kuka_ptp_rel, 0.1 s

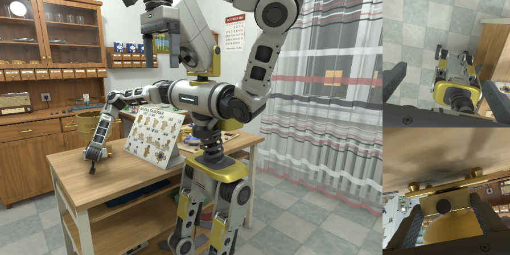R joints 77 59 -128 88 47 -102 -23, 317 -560 55, -28 -89 -37, 95 -31 0, 68. L joints 158 33 -112 94 146 -107 58, 308 148 528, 0 0 -100, 0 -100 0, 110. Torso joints 467. Base. Camera 615 666 524, -59 -76 -27, -79 62 -1

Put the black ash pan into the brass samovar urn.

R: PTP_REL {A1 0.02, A2 0.20, A3 -0.18, A4 0.12, A5 -0.39, A6 0.09, A7 -0.07}
R: GRIP(57.5)
